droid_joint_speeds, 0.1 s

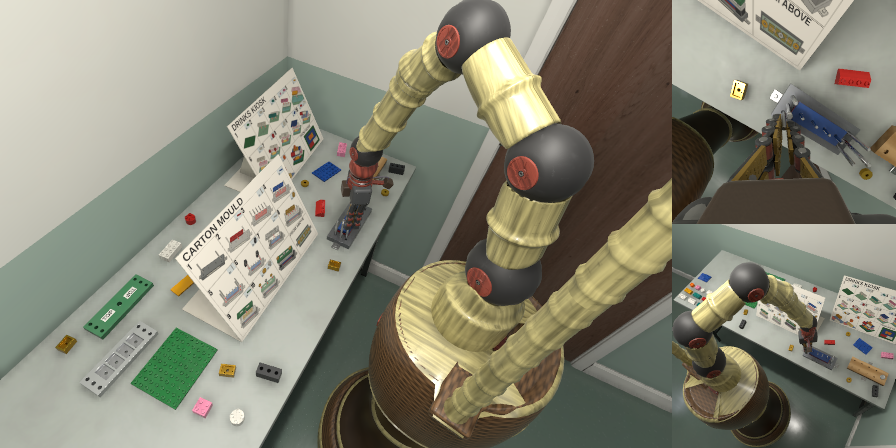R joints 25 10 46 102 0 22 -68, 436 -186 99, 0 0 -100, 70 -72 0, 7. Torso joints 303. Base. Camera 99 542 993, 31 -58 -75, -81 -58 11

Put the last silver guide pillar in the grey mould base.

[-0.01, 0.02, 0.02, 0.00, 0.00, -0.04, 0.01, 1.00, 0.000, 0.000, 0.000, 0.00]
